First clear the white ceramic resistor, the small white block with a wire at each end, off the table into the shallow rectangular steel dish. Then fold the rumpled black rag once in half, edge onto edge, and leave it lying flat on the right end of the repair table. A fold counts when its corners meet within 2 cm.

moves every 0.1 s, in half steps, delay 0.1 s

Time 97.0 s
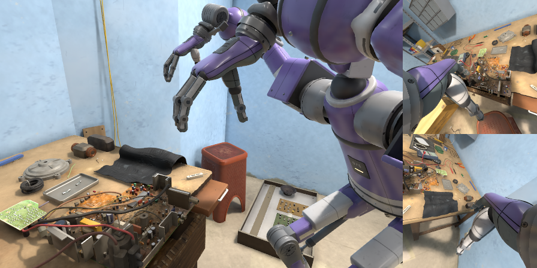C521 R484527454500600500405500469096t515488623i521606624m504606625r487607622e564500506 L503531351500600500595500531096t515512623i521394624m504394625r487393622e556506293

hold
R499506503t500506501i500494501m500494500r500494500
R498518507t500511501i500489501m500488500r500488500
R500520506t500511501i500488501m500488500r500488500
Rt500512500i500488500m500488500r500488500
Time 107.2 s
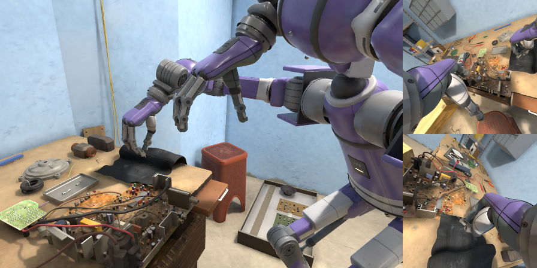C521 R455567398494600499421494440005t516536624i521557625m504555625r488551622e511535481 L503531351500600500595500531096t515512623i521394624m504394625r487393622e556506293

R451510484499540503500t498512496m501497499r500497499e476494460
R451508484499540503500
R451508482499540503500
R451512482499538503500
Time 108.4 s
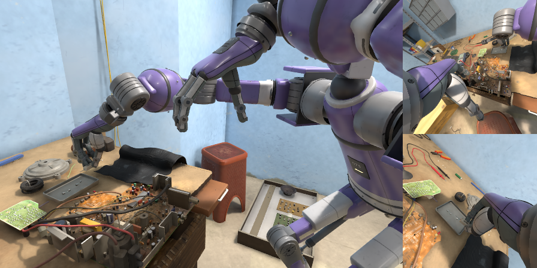C521 R423573387491600502403491522005t514536624i521556625m504556626r487550622e497535441 L503531351500600500595500531096t515512623i521394624m504394625r487393622e556506293

R472506487501522502500
R483504494501512502500
Rt500512496m500495498
hold
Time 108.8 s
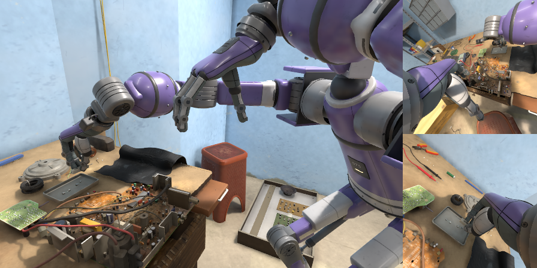C521 R419574385491600504406490533005t514536624i521556625m504556626r487550622e498535432 L503531351500600500595500531096t515512623i521394624m504394625r487393622e556506293

hold
hold
R488510496
R475520490
R469528486
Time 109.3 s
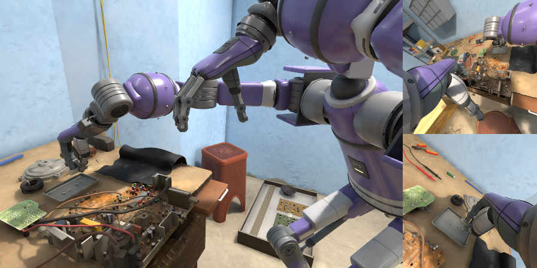C521 R418575385491599504406490532005t514536624i521556625m504556626r487550621e498535431 L503531351500600500595500531096t515512623i521394624m504394625r487393622e556506293

R470530488
R478528491
R487522494
R495518498t501512496
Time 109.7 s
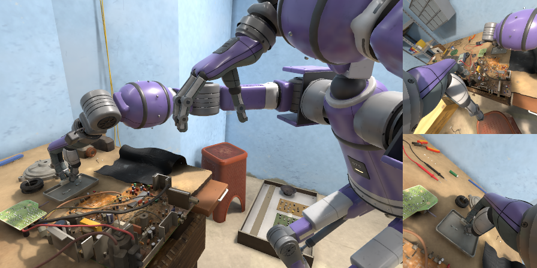C521 R412581382491600504406490532005t514536624i521556625m504556626r487550621e499537421 L503531351500600500595500531096t515512623i521394624m504394625r487393622e556506293

R498518501
R500514500
hold
hold
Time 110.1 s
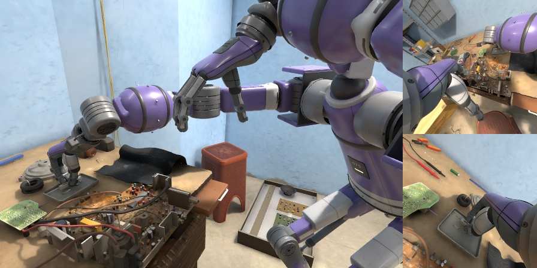C521 R412584382490599504406490532005t515535624i521556625m504555626r487549621e499539420 L503531351500600500595500531096t515512623i521394624m504394625r487393622e556506293

Rt500506499i500496499m500498499r501500500
Rt499500500i500499500m500501500r500500501
Rt500499500i500501500r500501500
Rt500499500i500502500m500502500r500502500
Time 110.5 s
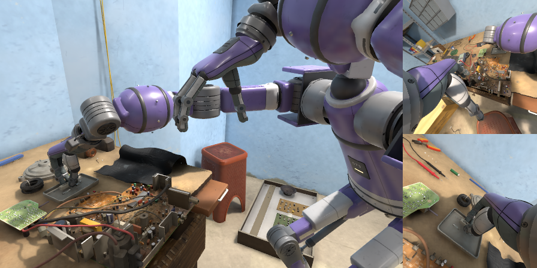C521 R412584382490599504406489532008t515534624i521557626m504556626r488549621e499539420 L503531351500600500595500531096t515512623i521394624m504394625r487393622e556506293

Rt500498500i500503500m500503500r500503500
Rr500503500
Rm500503501r499503500
Rt500498500m500503501
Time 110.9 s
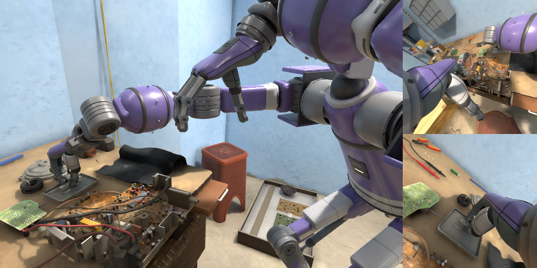C521 R412584382490599504406490532010t515533624i521559625m504557625r488552621e499539420 L503531351500600500595500531096t515512623i521394624m504394625r487393622e556506293

Ri500501500m500504501r500501500
Rt500498499
R500494500m500504501
R501476502t500498500m500504502
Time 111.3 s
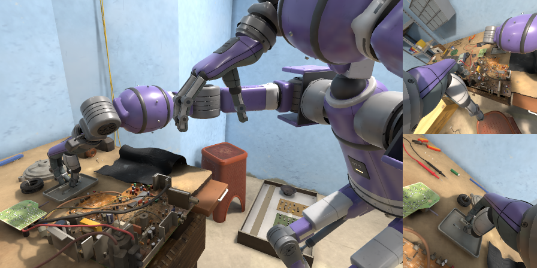C521 R412584382490599504406490532013t515532623i521560625m504559625r487553621e499539420 L503531351500600500595500531096t515512623i521394624m504394625r487393622e556506293

R506464504500492500500t500500501m500502501
R515462507499478498500t500502501m500502500r500504500e491480561
R524470512499468496500m500500499r500508501e489484579
R528474513500464496500
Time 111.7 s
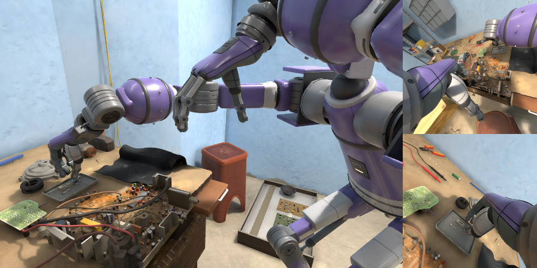C521 R414577383491600503403490523014t515532624i521560625m504561626r488555621e498537426 L503531351500600500595500531096t515512623i521394624m504394625r487393622e556506293

R533480513501462497500
R530486512501460497500
R528492513500462496500
R528494513500462496500
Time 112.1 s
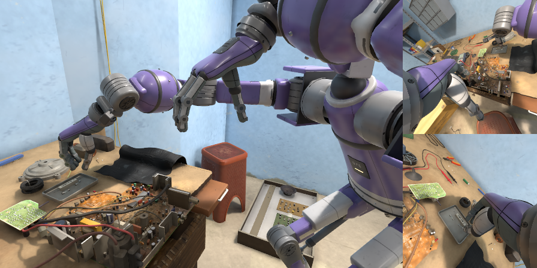C521 R420574386492600502400492496012t515533624i521560625m504561626r488561622e498535442 L503531351500600500595500531096t515512623i521394624m504394625r487393622e556506293

R530496512500462496500
R533498513500462496500
R533500513500462496500e512500549
R531504514501462497500e513500546
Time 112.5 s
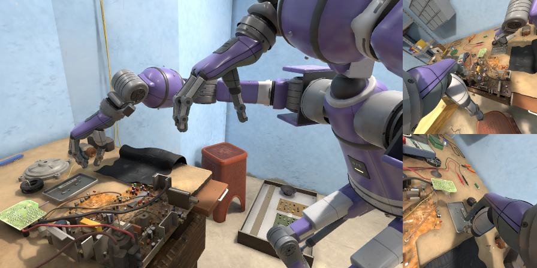C521 R427573388494600500405494470012t515533624i521560625m504561626r488561622e499537453 L503531351500600500595500531096t515512623i521394624m504394625r487393622e556506293

R528506513501464497500
R528508511500462496500
R526508512500462496500
R526510514500462496500
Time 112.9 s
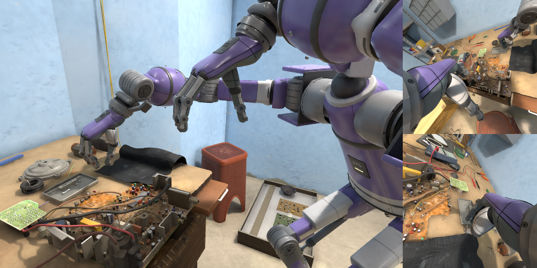C521 R433574391496600500417497445012t515533624i521560625m504561626r488561622e501537461 L503531351500600500595500531096t515512623i521394624m504394625r487393622e556506293

R528510513500464496500
R529512510500462496500
R530512512501462497500
R530514512501462497500
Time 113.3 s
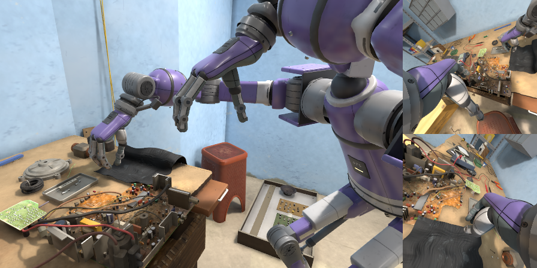C521 R439576393498600500434499425012t515533624i521560625m504561626r488561622e503540466 L503531351500600500595500531096t515512623i521394624m504394625r487393622e556506293

R526512512500466496500
R522510509500470496500
R513506506499480498500
R506502504
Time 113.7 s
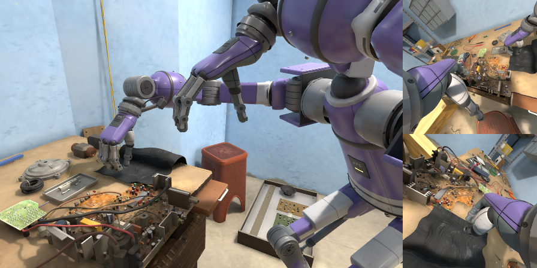C521 R444579396500600500453500412012t515533624i521560625m504561626r488561622e505542469 L503531351500600500595500531096t515512623i521394624m504394625r487393622e556506293

hold
hold
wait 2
R497512491t500494500i500506500m500505500r500505500e495496493
R493522481t500489500i500511500m500510500r500510500
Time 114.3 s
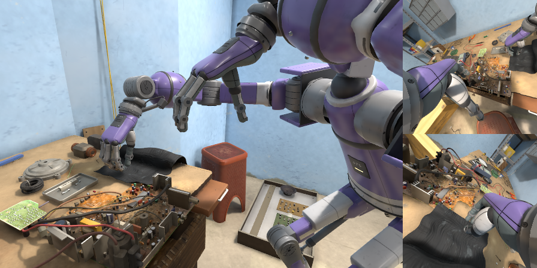C521 R444579396500600500454500411012t515533624i521560625m504561626r488561622e505542470 L503531351500600500595500531096t515512623i521394624m504394625r487393622e556506293

R493526481t500487500i500513500m500512500r500510500
R496522489m500509500r500509500
R499520496
R499518498
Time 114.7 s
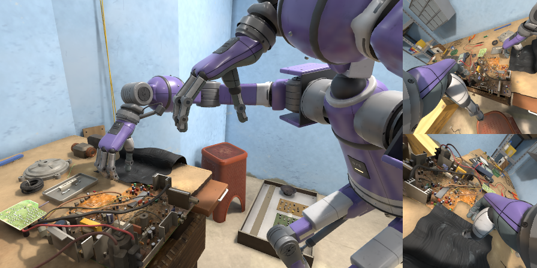C521 R443583393500600500454500411036t515521624i521573625m504573626r487572622e504543467 L503531351500600500595500531096t515512623i521394624m504394625r487393622e556506293

R500512500
hold
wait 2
R501504502t500505500i500495500m500495500r500494500
R501504504
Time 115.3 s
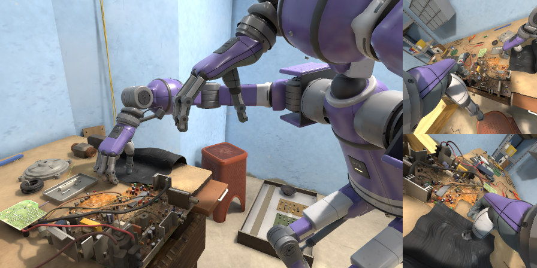C521 R443585393500600500454500411039t515520624i521574625m504574625r487575622e504544467 L503531351500600500595500531096t515512623i521394624m504394625r487393622e556506293

R502504506t500505500i500495500m500495500r500494500
R502504506t500505500i500495500m500495500r500494500
R502504506i500495500m500495500r500494500
R502506506t500504500i500495500m500495500r500494500
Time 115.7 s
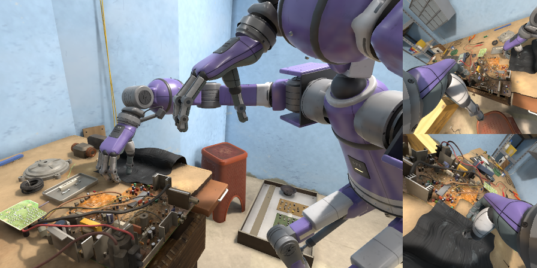C521 R443585394500600500454500411028t515524624i521567626m504568626r487567622e504544468 L503531351500600500595500531096t515512623i521394624m504394625r487393622e556506293

R502506506t500504500i500494500m500495500r500494500
R502506506t500504500i500495500m500495500r500494500
R502506506t500504500i500494500m500495500r500494500
R505506507t500505500i500494500m500494500r500494499
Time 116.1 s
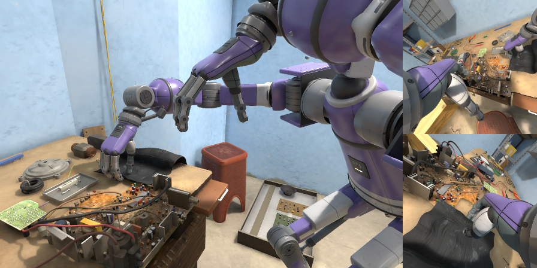C521 R444585394500600500454500411019t515528624i521562626m504562626r487560622e505544469 L503531351500600500595500531096t515512623i521394624m504394625r487393622e556506293

R505506507i500494500m500494500r500494499
R503506507t500505500i500494500m500494500r500494500
R502506506t500505500i500493499m500494499r500495500
R503508507t500505500i500493499m500494499r500495500
